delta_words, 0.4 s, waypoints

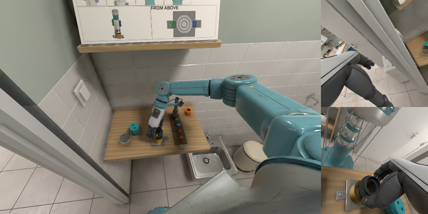R -19 526 346, 1 100 0, -54 0 -84, 52, tips 16 13 124, 21 80 125, 4 79 125. L -366 96 -18, 0 100 0, 47 0 -88, 96, tips 15 12 123, 21 -106 124, 4 -106 125. Base. Head -28 45. Camera 605, 0 71 70, 100 0 0

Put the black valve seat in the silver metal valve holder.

R down 19 tipaway 0 close 15t502537491i500475495m501488497 L right 0 B500500500 E500500
